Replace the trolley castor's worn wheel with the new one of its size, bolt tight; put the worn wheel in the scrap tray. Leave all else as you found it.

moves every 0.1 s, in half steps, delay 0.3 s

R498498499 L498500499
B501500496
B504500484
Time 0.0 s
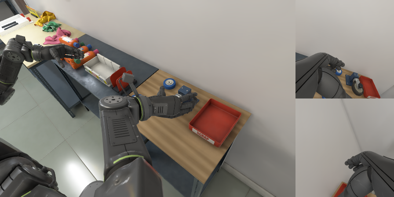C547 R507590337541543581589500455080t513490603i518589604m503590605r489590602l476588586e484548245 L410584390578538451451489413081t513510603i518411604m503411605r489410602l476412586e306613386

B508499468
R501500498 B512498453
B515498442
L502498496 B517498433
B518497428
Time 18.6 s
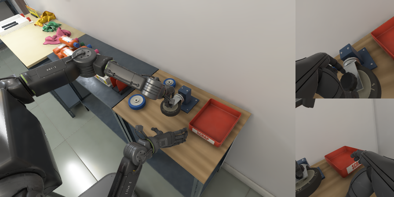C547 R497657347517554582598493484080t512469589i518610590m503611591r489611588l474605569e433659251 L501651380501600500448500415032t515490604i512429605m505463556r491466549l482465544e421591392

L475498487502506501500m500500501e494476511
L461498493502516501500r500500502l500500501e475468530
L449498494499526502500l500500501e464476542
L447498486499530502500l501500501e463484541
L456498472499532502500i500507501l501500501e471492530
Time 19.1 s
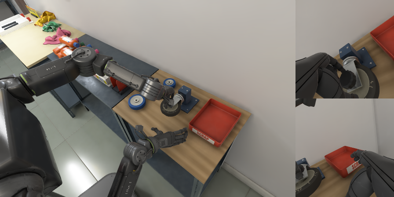C547 R498657347517554582598493484080t512469589i518610590m503611591r489611588l474605569e433659251 L499651378501600500447501415033t513491605i513428605m505464562r491467554l482467548e420589393

L474498459500534500500i500509501l500500501e485496515
L497498458500536500500i501509501l500500501e495496504
L518498462500536500500i503507501e505500496
L533500479499536502500e508500493
Re504502502 L541500499499534502500i502499500e505500494
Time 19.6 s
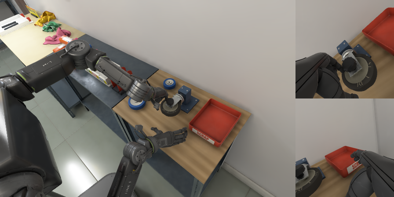C547 R497657348517554582598493484080t512469589i518610590m503611591r489611588l474605569e433659251 L491650375501600501430501428032t513491605i511430605m505464562r491466555l482467549e414586399

L536498521500534500500i500497500
L527496539501534498500i500494500
L509498552501534498500i499492500
L491498561501532498500i498489500
L470498561500530500500i496489499
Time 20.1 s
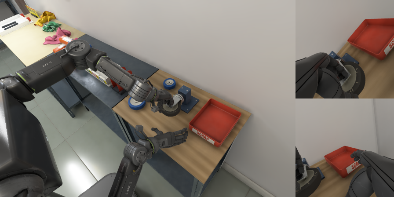C547 R498657347517554582598493484080t512469589i518610590m503611591r489611588l474605569e433659251 L498650372500600500415500448027t513491605i515439606m505464562r491466555l482467550e415586399

L454500546500530500500i495497499
L446498521500530500500i497503500
L448498496500530500500i498507500
L464498474500526500500i500508500e476488517
L480498460500524500500i502510500e496492503
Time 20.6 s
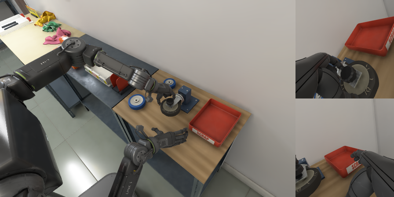C547 R498658347517554582598493484080t512469589i518610590m503611591r489611588l474605569e433659251 L496650381500600500406500467036t513491605i513422605m505464562r491466555l482467550e407585405

L502498454500522500500i502508501
L521500455499522502500
L534500473499518502500i501499501
R501500498 L542500493500516500500i501496500
L542498515500514500500i501494500
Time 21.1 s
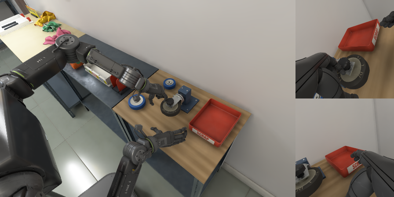C547 R497657348517554582598493484080t512469589i518610590m503611591r489611588l474605569e433659251 L489650377501600500401501486029t513491605i512435605m505464562r491466555l482467550e403584408

L534498534500512500500i500491500
L520498549500510500500i498489501
L501500559501508498500i498489501
L479500552501506498500i497496500
L460500538500506500500i497502500
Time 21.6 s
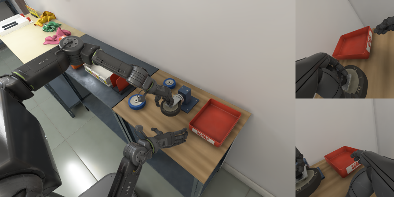C547 R497657347517554582598493484080t512469589i518610590m503611591r489611588l474605569e433659251 L497650376500600500400500498030t513491605i516433605m505464562r491466555l482467550e407585405

L452498513500506500500i497506500e468490522
L451498490i498509500
L461498471500506500500i501512500
L474498455500506500500i502512500
L496498446500508500500i502509500
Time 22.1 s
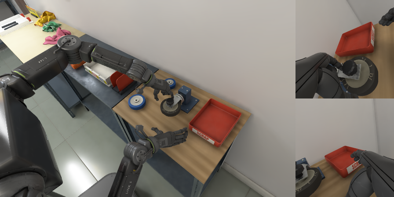C547 R498657348517554582598493484080t512469589i518610590m503611591r489611588l474605569e433659251 L494650385500600500400500503037t513491605i511420605m505464562r491466555l482467550e402584409

L517498450502508501500i502503500
L535500468501508503500
L542500488499506502500i501497501
L540500510500506500500i500495501
L534498529i499491501
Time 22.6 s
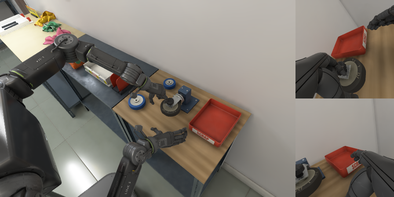C547 R497657347517554582598493484080t512469589i518610590m503611591r489611588l474605569e433659251 L491650377501600500400501507028t513491605i513437604m505464562r491466555l482467550e403584408

L522500545i498489501
L504500556i496488500
L482500552500498500500
L462498539i497502500e470490523
L451496515i498506500e467486524
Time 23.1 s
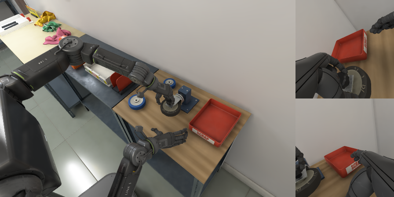C547 R498657347517554582598493484080t512469589i518610590m503611591r489611588l474605569e433659251 L498650379500600500401500511033t513491605i515427606m505464562r491466555l482467550e406585406

L450498492i500509501e469488520
L460498472i502511501
L472498454i502511501
L493500444i502508500
L513500448i502502500
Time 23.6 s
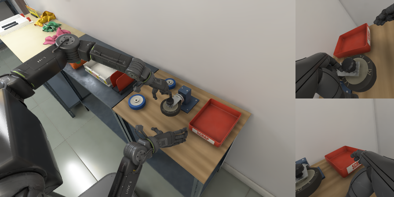C547 R497657348517554582598493484080t512469589i518610590m503611591r489611588l474605569e433659251 L491650385500600500400500509035t513491605i510424605m505464562r491466555l482467550e399583410

L532500465
L541500486i501497500
L542498506i500495500
L537498524i499490501
L526498532i498488501
